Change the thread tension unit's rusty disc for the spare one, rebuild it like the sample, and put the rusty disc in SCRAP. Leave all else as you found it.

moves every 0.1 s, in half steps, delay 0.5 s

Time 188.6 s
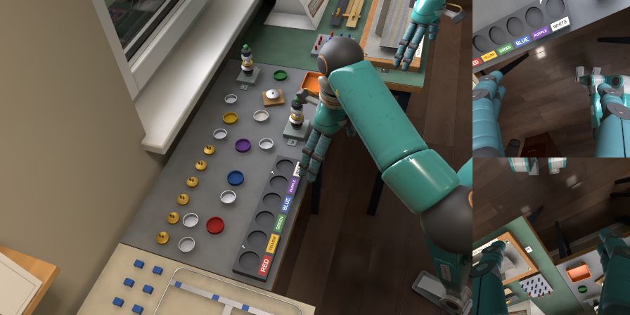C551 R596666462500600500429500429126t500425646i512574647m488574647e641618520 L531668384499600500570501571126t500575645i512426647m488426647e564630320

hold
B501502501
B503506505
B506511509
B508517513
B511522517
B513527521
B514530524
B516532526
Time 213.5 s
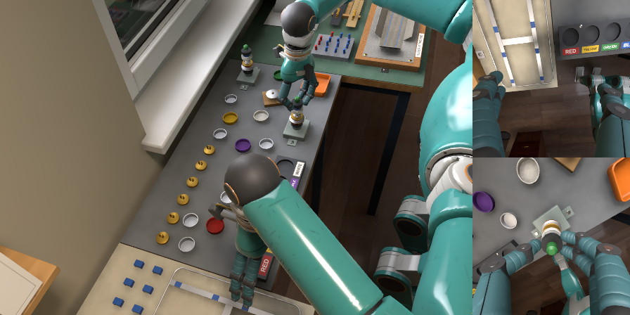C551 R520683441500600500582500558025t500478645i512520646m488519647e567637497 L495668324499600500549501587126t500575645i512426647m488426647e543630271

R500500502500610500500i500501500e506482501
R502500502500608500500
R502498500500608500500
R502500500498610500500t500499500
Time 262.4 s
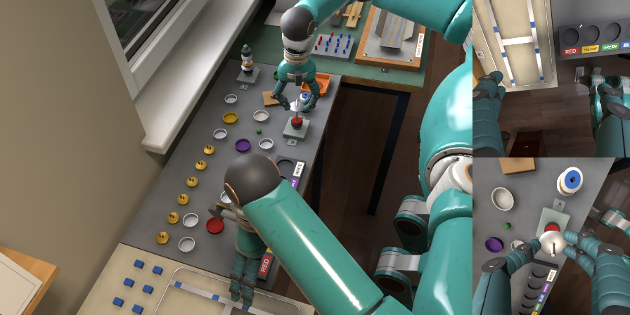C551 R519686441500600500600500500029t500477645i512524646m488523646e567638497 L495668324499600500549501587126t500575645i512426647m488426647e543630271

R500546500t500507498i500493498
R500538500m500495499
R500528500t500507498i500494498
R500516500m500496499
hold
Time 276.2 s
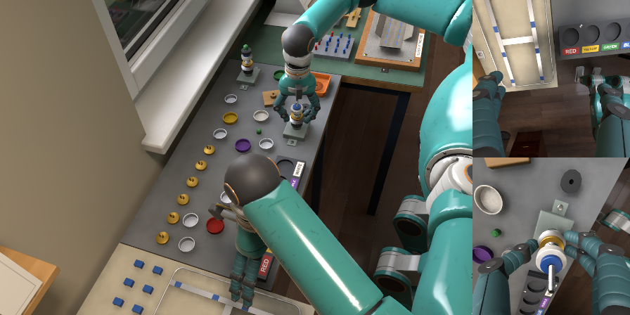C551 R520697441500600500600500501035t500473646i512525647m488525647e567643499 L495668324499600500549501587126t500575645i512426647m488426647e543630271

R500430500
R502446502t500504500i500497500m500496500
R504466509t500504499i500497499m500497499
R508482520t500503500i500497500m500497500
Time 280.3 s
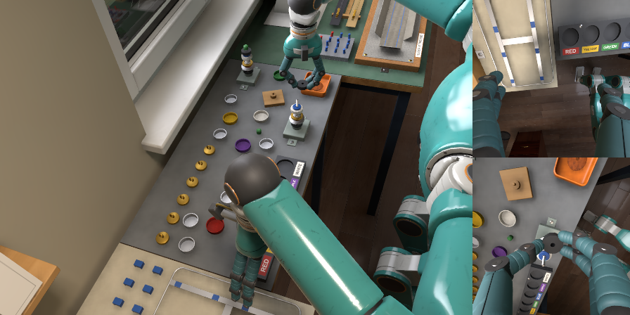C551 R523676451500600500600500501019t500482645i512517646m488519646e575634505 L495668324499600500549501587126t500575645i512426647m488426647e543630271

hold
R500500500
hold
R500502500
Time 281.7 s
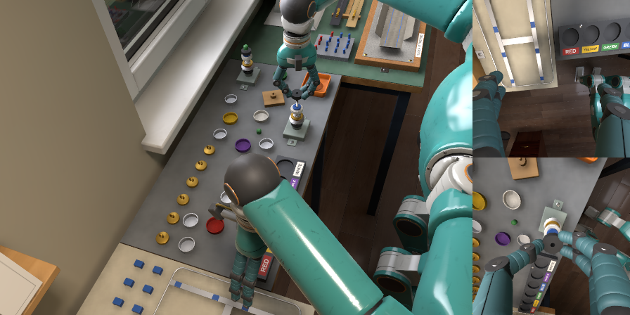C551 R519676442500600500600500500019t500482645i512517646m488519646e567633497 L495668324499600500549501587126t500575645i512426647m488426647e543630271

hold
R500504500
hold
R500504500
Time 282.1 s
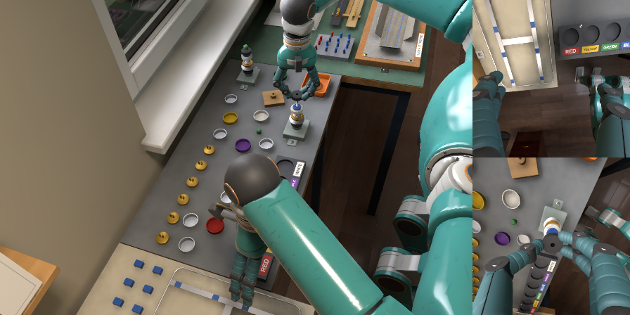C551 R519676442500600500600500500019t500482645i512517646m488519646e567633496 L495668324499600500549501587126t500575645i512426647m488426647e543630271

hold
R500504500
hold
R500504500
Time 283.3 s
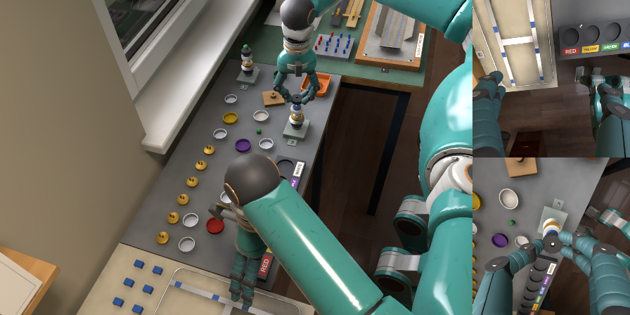C551 R519679441500600500600500500019t500482645i512517646m488519646e567634497 L495668324499600500549501587126t500575645i512426647m488426647e543630271

R500508500
R500508500i500490497m500488496
R500506500
R500500500
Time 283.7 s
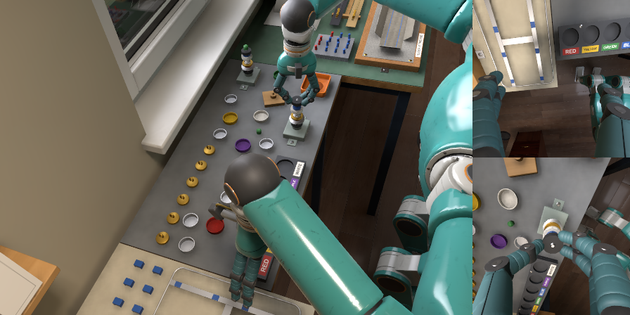C551 R519681441500600500600500500019t500482645i512517646m488519646e567635497 L495668324499600500549501587126t500575645i512426647m488426647e543630271

hold
hold
hold
hold
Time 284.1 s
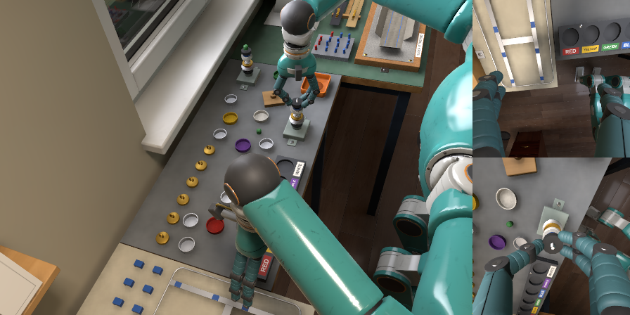C551 R519682441500600500600500500019t500482645i512517646m488518646e567636497 L495668324499600500549501587126t500575645i512426647m488426647e543630271

hold
R500500502500544500500
R500500502500588500500
R500500502500600500500e504488501
R502500502500602500500
R502500502500604500500
R502500500500604500500e504486501
R502500500500604500500
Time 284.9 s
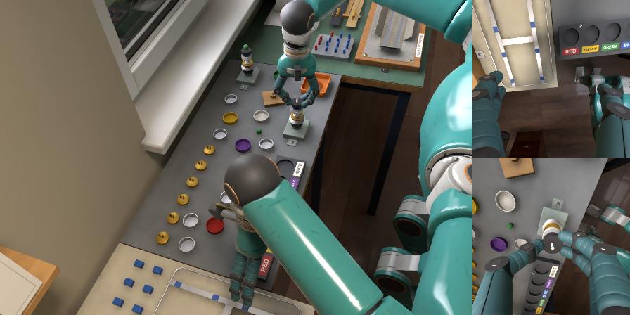C551 R519682441500600500599500487019t500482645i512517646m488518646e567636497 L495668324499600500549501587126t500575645i512426647m488426647e543630271

R502502500500602500500
R502500500500602500500e506484501
R500500500500602500500
R500500500500604500500
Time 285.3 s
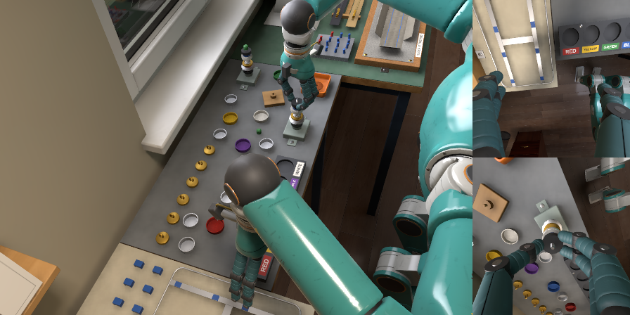C551 R520682442500600500569500428019t500482645i512517646m488518646e568634497 L495668324499600500549501587126t500575645i512426647m488426647e543630271

R500500500498602500500e506486501
R500502500500602500500
R500500500500602500500
R500500500500602500500e504486499
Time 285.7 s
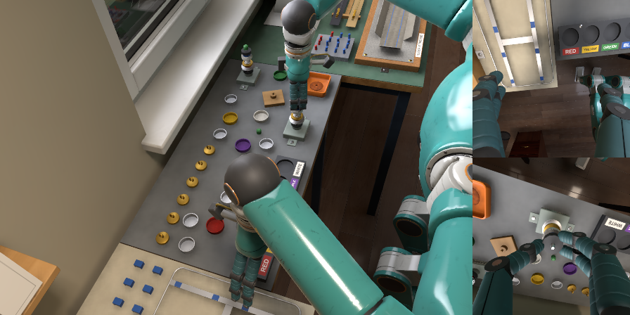C551 R520682442500600500488500401019t500482645i512517646m488518646e569630497 L495668324499600500549501587126t500575645i512426647m488426647e543630271

R500502500500604500500
R500502500500604500500e505482497
R500500500500604500500
R500500500500604500500
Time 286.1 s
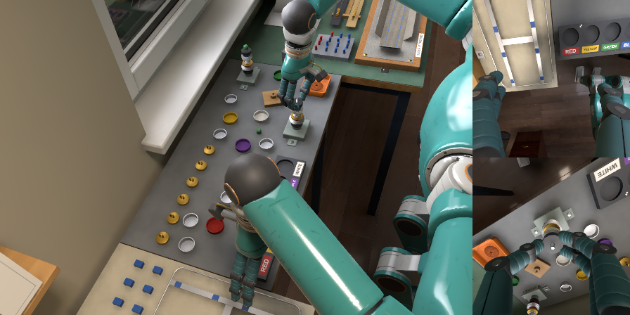C551 R520682442500600500421500438018t500482645i512517646m488518646e570627497 L495668324499600500549501587126t500575645i512426647m488426647e543630271

R498502500500604500500e504480493
R498502500500602500500
R500500500500602500500
R500500502500604500500e504480493
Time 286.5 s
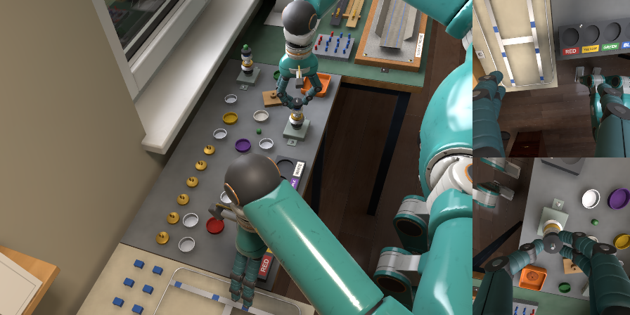C551 R520682441500600500401500511018t500482645i512517646m488518646e570624496 L495668324499600500549501587126t500575645i512426647m488426647e543630271

R500502502500604500500t500510496i500493497m500492497
R500502502500604500500t500504499i500498499m500498499
R500502502500596500500t500499500i500501500m500501500e504480491
R500500502500560500500t500499500i500503500m500502500
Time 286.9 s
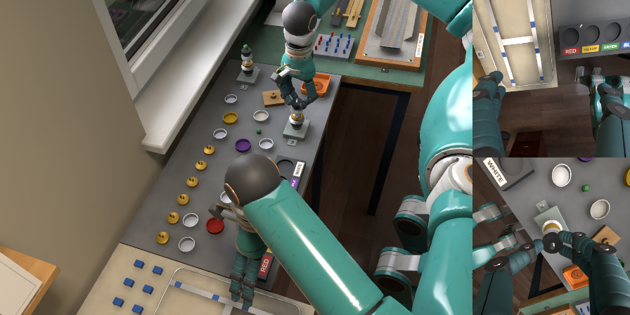C551 R520682441500600500438500578018t500482645i512517646m488518646e571620495 L495668324499600500549501587126t500575645i512426647m488426647e543630271

Rt500498499i500503500m500503500
R500502500500502500500
Rm500501500
R500500500500492500500
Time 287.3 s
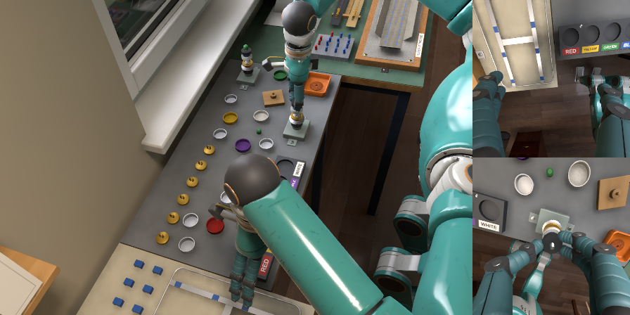C551 R520682441500600500502500600019t500481645i512517646m488518646e572616494 L495668324499600500549501587126t500575645i512426647m488426647e543630271

R500498500500454500500
R500500500500412500500
R502500500500396500500t500501500e496518507
R502500500500392500500
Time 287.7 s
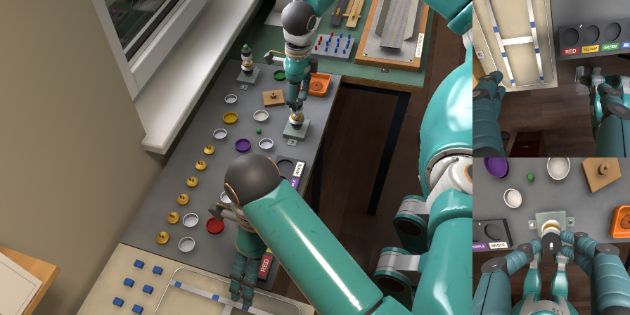C551 R520682441500600500537500593025t500478645i512519646m488520646e572614493 L495668324499600500549501587126t500575645i512426647m488426647e543630271

R502500500500392500500
R502500500500390500500e495518505
R502500500500390500500
R500500500500390500500
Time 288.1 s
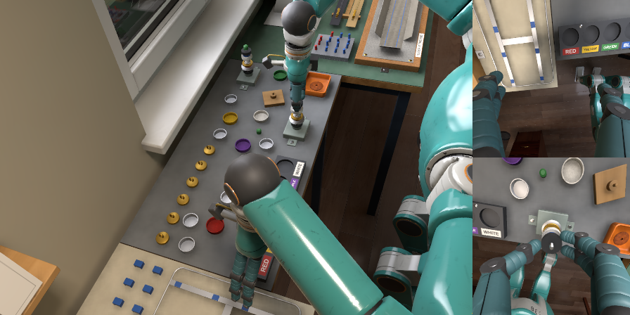C551 R520682441500600500503500600026t500478645i512520646m488521646e572617494 L495668324499600500549501587126t500575645i512426647m488426647e543630271

R500502500500392500500e495516503
R500500500500390500500
R500498500500392500500t500499500i500501500
R500500502500392500500e496514501
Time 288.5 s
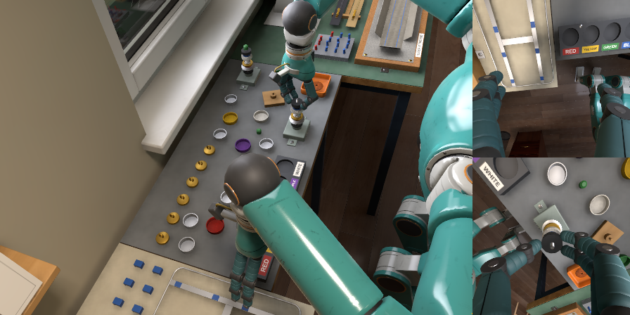C551 R520682441500600500437500577025t500478645i512520646m488521646e571621496 L495668324499600500549501587126t500575645i512426647m488426647e543630271

R500500502500392500500
R500500502500392500500
R498500500502392500500e496516501
R498500500502390500500t500500501m500501501
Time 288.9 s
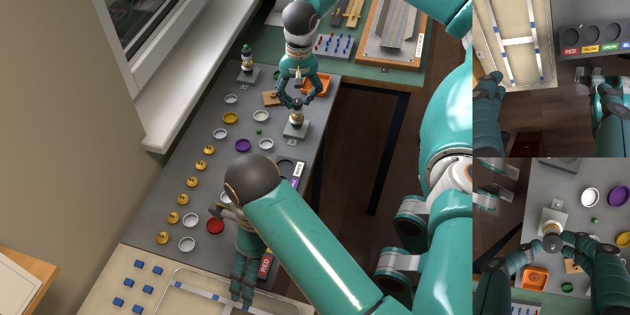C551 R520682441500600500400500494025t500479645i512521646m488521646e570625497 L495668324499600500549501587126t500575645i512426647m488426647e543630271

R498500500500390500500t500499501e498512502
R498500500500392500500
R498500500500392500500e496512499
R500502500500390500500
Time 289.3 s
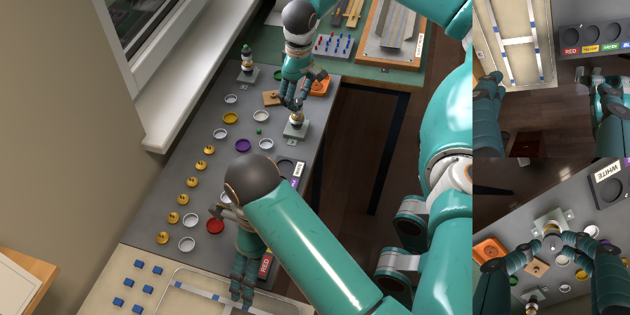C551 R520682442500600500436500423026t500478645i512521646m488521646e569629497 L495668324499600500549501587126t500575645i512426647m488426647e543630271

R500500500500390500500e496512499
R498500498500390500500
R498500498500392500500e496506497
R500502498500392500500
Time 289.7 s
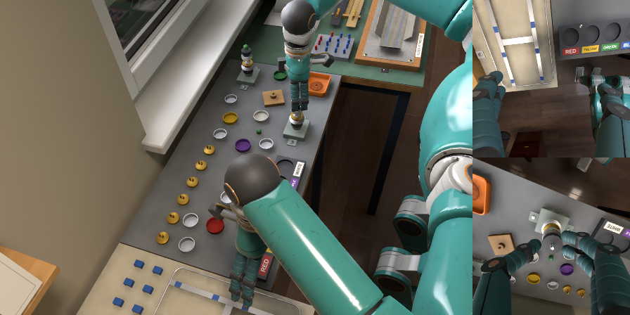C551 R520682442500600500504500400028t500477645i512521646m488522647e568632497 L495668324499600500549501587126t500575645i512426647m488426647e543630271

R500498498500392502500
R500500498500392500500
R500500500502390500500e496506497
R500500498500398500500t500504500i500497500m500495500
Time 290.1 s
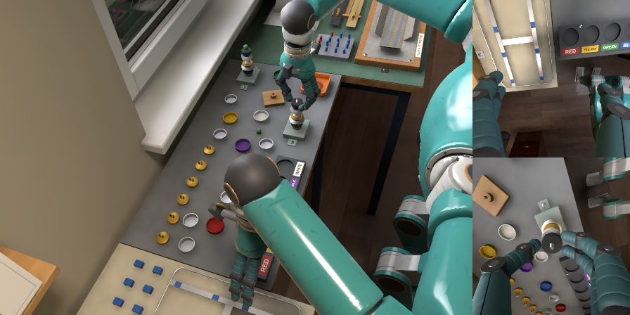C551 R520682441500600500583500444028t500477646i512521646m488522647e568635497 L495668325499600500549501587126t500575645i512426647m488426647e543630271

R500500498500436500500t500505500i500496500m500494500
R500502500500476500500t500505500m500494500
Rt500501499i500501500m500499499
Rt500506498i500496499m500495498
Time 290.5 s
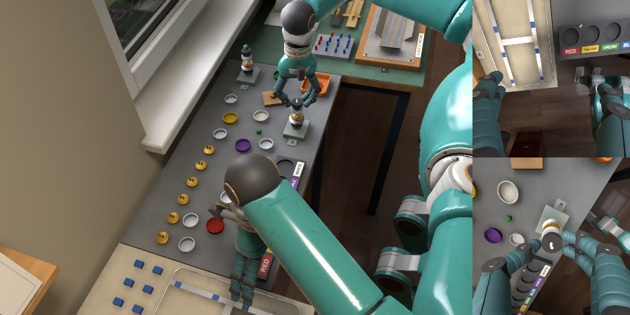C551 R520682441500600500599500513028t500477646i512521646m488522647e567637497 L495668325499600500549501587126t500575645i512426647m488426647e543630271

R500500500t500512495i500492497m500491496
Rt500516494i500489496m500488496
R500500500500508500500
R500498502500546500500i500490497m500488496
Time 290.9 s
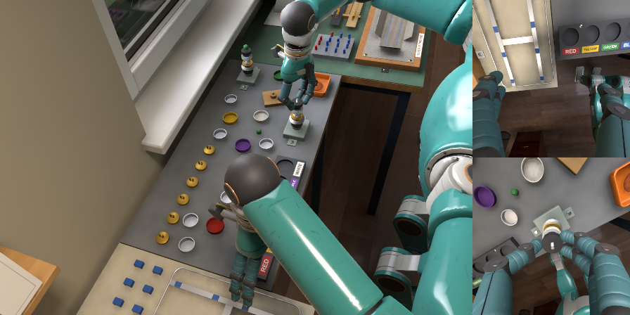C551 R520682441500600500574500567022t500480646i512520646m488519647e566638497 L495668324499600500549501587126t500575645i512426647m488426647e543630271

R500498502500586500500e502488500
R500500502500604500500
R502500502500610500500
R502498502500610500500e507484504
R502500502500610500500
R502500502500610500500
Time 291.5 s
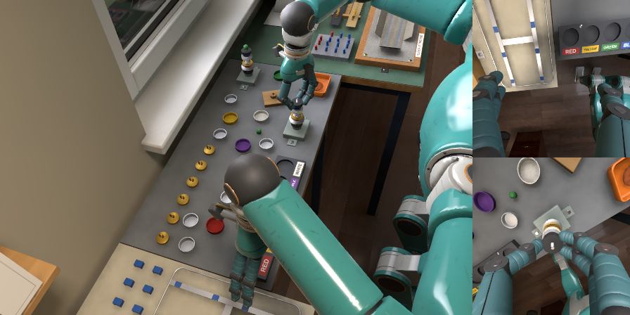C551 R520683441500600500579500561020t500481645i512518646m488518646e566638497 L495668324499600500549501587126t500575645i512426647m488426647e543630271

R504500503500610500500e505488503
R504500501500608500500
R504500501500610500500
R504500501498610500500e504482499
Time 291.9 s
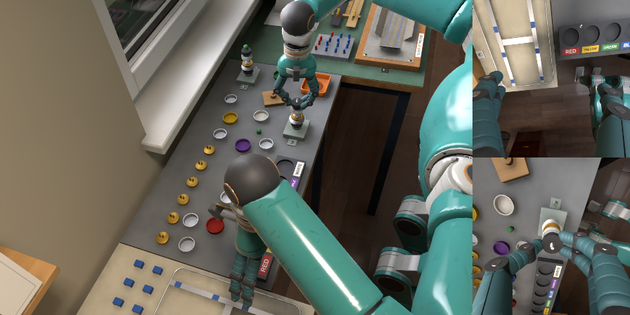C551 R520683441500600500597500477020t500481645i512518646m488517646e567636497 L495668324499600500549501587126t500575645i512426647m488426647e543630271

R502500500498608500500
R504500499500610500500
R504500499500610498500
R502500498498608500500e503482496
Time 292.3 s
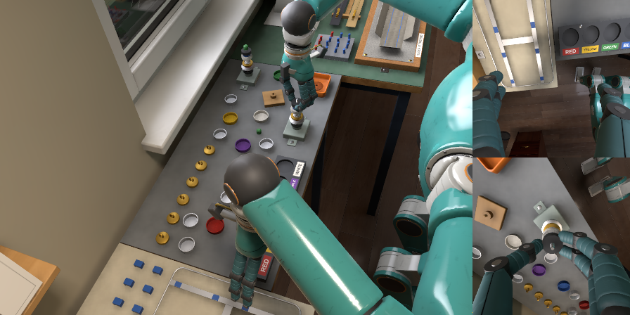C551 R520683442500600500557500418020t500481645i512518646m488518646e568633497 L495668325499600500549501587126t500575645i512426647m488426647e543630271

R502500498500608500500
R502500498500610500500
R500500498498608500500e505480497
R500500498498608500500
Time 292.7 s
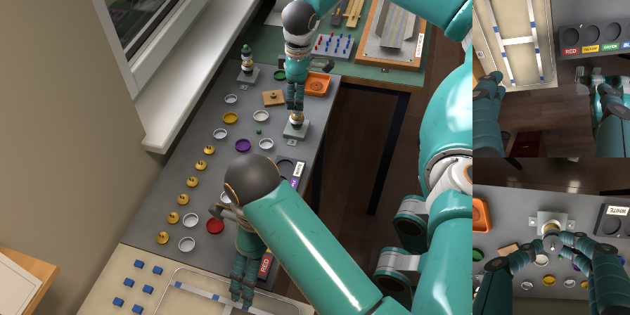C551 R520683442499600500467500405020t500481645i512518646m488518646e569630498 L495668324499600500549501587126t500575645i512426647m488426647e543630271

R500500498500610500500
R500500498500610500500
R500500498500610500500e504478493
R498500500500610500500
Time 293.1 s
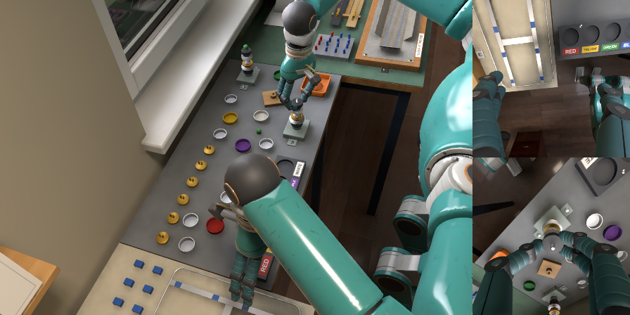C551 R520683442500600500408500460019t500481645i512518646m488518647e570627497 L495668324499600500549501587126t500575645i512426647m488426647e543630271

R498500500500610500500
R498500500500610500500
R498500502500608500500t500511496i500493498m500491497e504478491
R498500502500608500500t500504499i500498499m500497499
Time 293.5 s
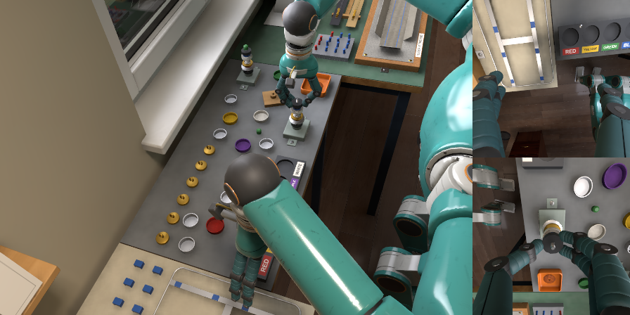C551 R520683441500600500409500540020t500481645i512518646m488518647e571623496 L495668324499600500549501587126t500575645i512426647m488426647e543630271

R500500502500602500500t500499500i500501500m500501500
R500500502500564500500t500498500i500502500m500502500
R500500502500522500500t500498500i500503500m500503500
R500500502500504500500m500502500
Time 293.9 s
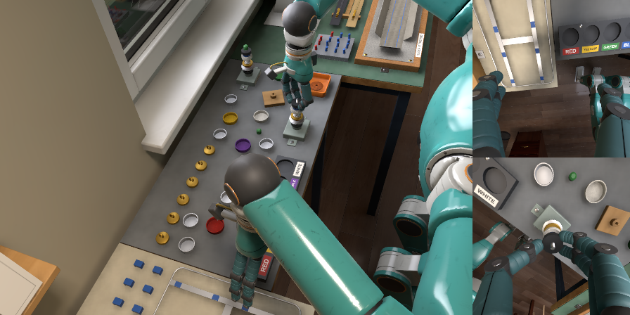C551 R520683441500600500459500591019t500481645i512518646m488518647e571619495 L495668324499600500549501587126t500575645i512426647m488426647e543630271

Rt500500499i500501500
R500500500500492500500
R502500498500454500500e500504502
R502500498500412500500
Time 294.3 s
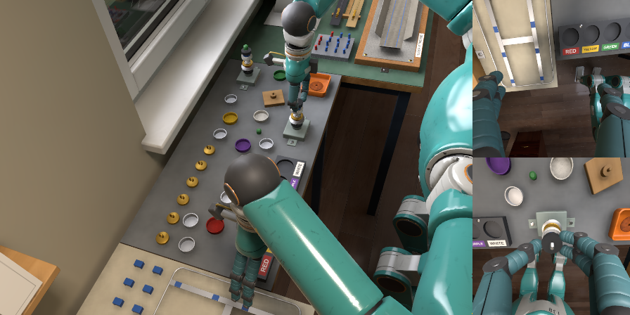C551 R520683441500600500536500593023t500479646i512519646m488519647e572615493 L495668324499600500549501587126t500575645i512426647m488426647e543630271

R502500500500394500500
R500500500500392500500m500501500e496518507
R500500500500392500500t500500501
R500500500500390500500i500501501
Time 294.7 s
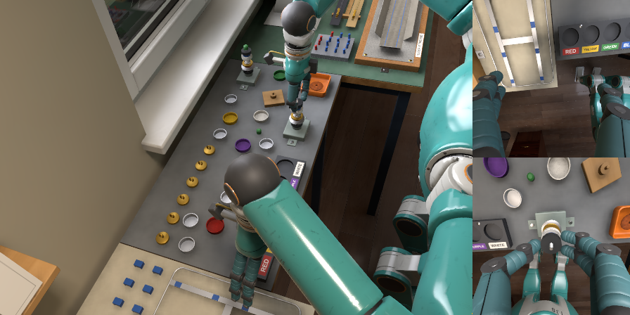C551 R520683441500600500537500593027t500477645i512521646m488521647e572616493 L495668324499600500549501587126t500575645i512426647m488426647e543630271

R502502500500390500500e497516505
R502500500500390500500t500499500i500501500
R500498500500392500500
R500500500500392500500e497514504
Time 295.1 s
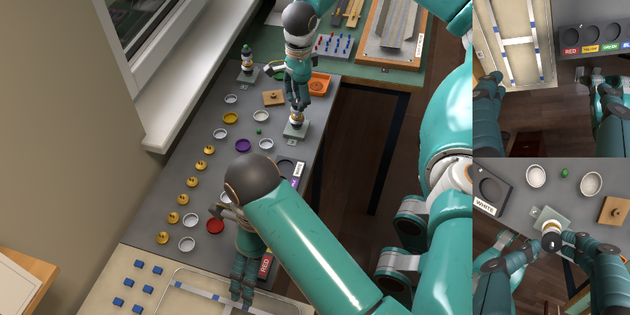C551 R520683441500600500463500593026t500478645i512521646m488521647e571619495 L495668325499600500549501587126t500575645i512426647m488426647e543630271

R500500502500390500500
R500500502500390500500
R500502502500392500500
R498500502500392500500e499512504
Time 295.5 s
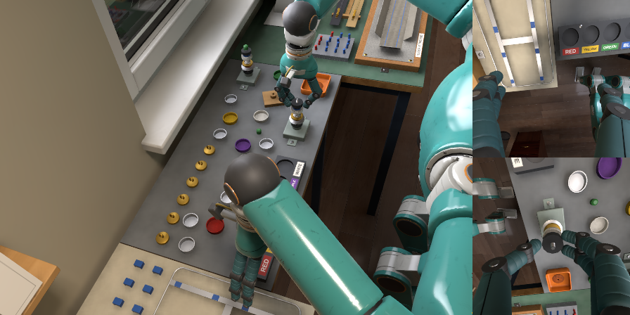C551 R521683441500600500406500535027t500477646i512522647m488522647e571623496 L495668325499600500549501587126t500575645i512426647m488426647e543630271

R498500500500392500500
R498498500500390500500
R500500500502392500500e496512499
R498500500502392502500
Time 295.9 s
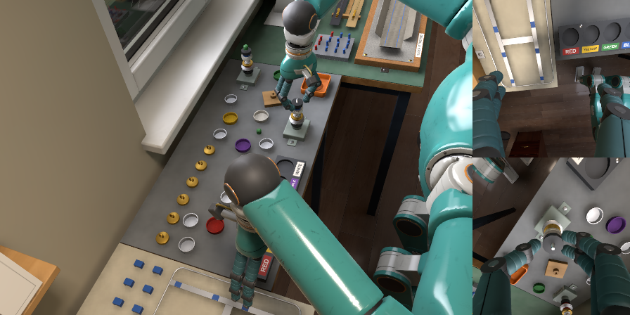C551 R521683441500600500411500454028t500477646i512522646m488522647e570627497 L495668324499600500549501587126t500575645i512426647m488426647e543630271

R498500500500390500500
R500500500500392500500e495510497
R498502498500392500500
R498500498500390500500
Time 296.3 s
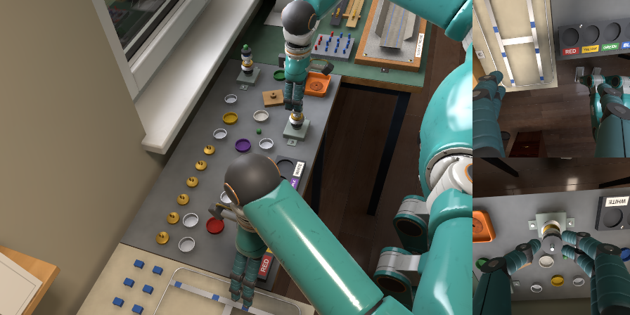C551 R520683441500600500464500407028t500477646i512522646m488522647e569631498 L495668324499600500549501587126t500575645i512426647m488426647e543630271

R500500500500392500500e498508500
R500500500500392500500
R500500498500390500500
R500500498500390500500e498508500
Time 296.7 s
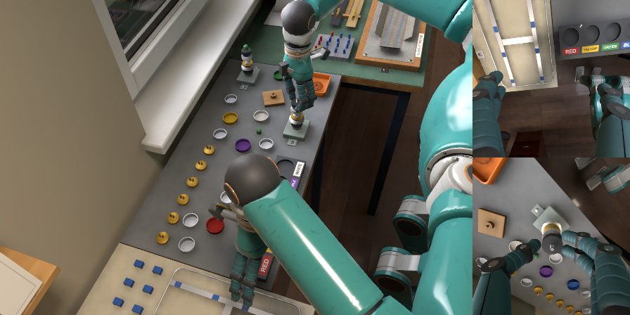C551 R520683442500600500553500415028t500477646i512522646m488522647e568634498 L495668324499600500549501587126t500575645i512426647m488426647e543630271

R500500498500390502500
R500500498500398502500t500504500i500496500m500495500
R500500498502436500500t500505500i500495500
R500500500502476500500t500505500m500495500
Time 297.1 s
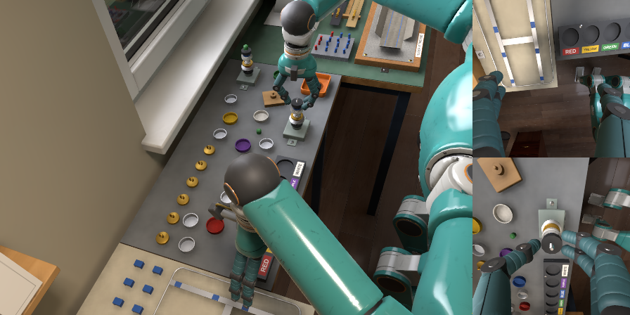C551 R520683441500600500596500472028t500477646i512522646m488522647e567636497 L495668324499600500549501587126t500575645i512426647m488426647e543630271

R500500500500496500500t500501500i500501500m500494500
Rt500503499i500498499m500498499
Rt500509497i500493498m500494498
Rt500512496i500490497m500492497
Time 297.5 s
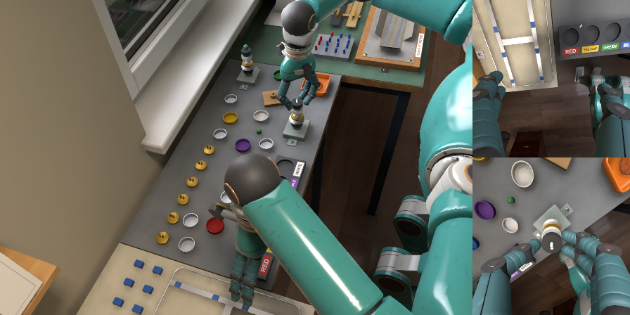C551 R520683441500600500581500559027t500477646i512522646m488521647e567639497 L495668324499600500549501587126t500575645i512426647m488426647e543630271

R500500500500508500500t500510496i500492497m500493497
R500500502500546500500t500510496i500492497m500492497e502490500
R500500502500588500500
R500500502500606500500i500492498
R500500502500608500500e502486502
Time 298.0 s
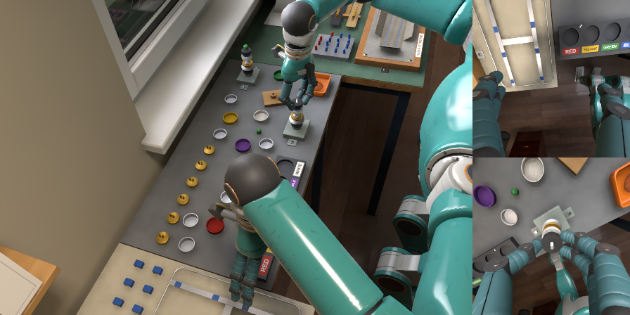C551 R520683441500600500574500567021t500481646i512520646m488517647e566639497 L495668325499600500549501587126t500575645i512426647m488426647e543630271

R500500502500610500500
R502500502500610500500
R502500502498610500500t500512495i500491497m500492497e505488503
R502500502498610500500t500514495i500490497m500491497
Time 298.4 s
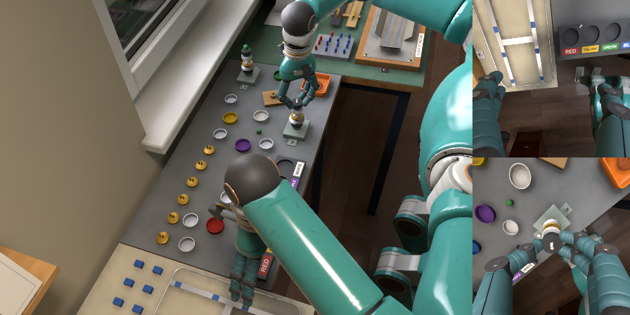C551 R520683441500600500588500547019t500481645i512519646m488516646e567638497 L495668324499600500549501587126t500575645i512426647m488426647e543630271

R504500503500610500500t500515494i500489496m500490496
R504500501500610498500e504488501
R504500501500610498500
R504500501500610500500e506484501
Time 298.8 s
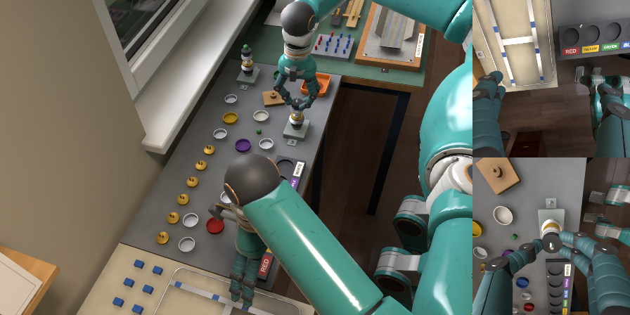C551 R520683441500600500594500467019t500481645i512519646m488516646e567635497 L495668324499600500549501587126t500575645i512426647m488426647e543630271

R504500501500610500500
R504500499500608500500
R504500499500608500500e504484499
R504500499498608500500
